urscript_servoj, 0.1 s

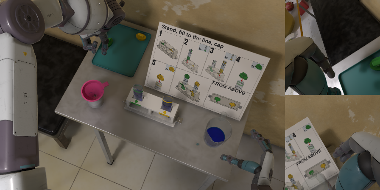R joints 82 51 -91 114 -1 -25 144, 692 -3 150, 13 86 -49, 99 -14 2, 119, tips 21 -12 152, 30 128 154, 5 128 155. L joints -42 130 12 76 -67 69 -59, 618 672 93, -9 -28 -96, 50 -84 20, 13, tips 21 -35 153, 23 -81 155, 8 -54 93. Torso joints 500. Camera 226 3 1281, 29 30 -91, 71 -70 -1
servoj([1.4388, 0.8952, -1.5853, 1.9839, -0.0231, -0.4407, 2.5092]) # right
rq_move(0) # right
set_thumb([0.021, -0.012, 0.152]) # right
set_index([0.030, 0.128, 0.154]) # right
set_middle([0.005, 0.128, 0.155]) # right
servoj([-0.7328, 2.2667, 0.2130, 1.3213, -1.1763, 1.1991, -1.0228]) # left
rq_move(228) # left
set_thumb([0.021, -0.035, 0.153]) # left
set_index([0.023, -0.081, 0.155]) # left
set_middle([0.008, -0.054, 0.093]) # left
set_torso([0.500])

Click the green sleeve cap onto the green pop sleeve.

servoj([1.4385, 0.8955, -1.5850, 1.9835, -0.0233, -0.4393, 2.5096]) # right
set_thumb([0.022, -0.013, 0.152]) # right
set_index([0.030, 0.128, 0.155]) # right
set_middle([0.005, 0.128, 0.154]) # right
servoj([-0.7776, 2.3417, 0.1942, 1.2883, -1.2735, 1.1130, -0.9736]) # left
rq_move(229) # left
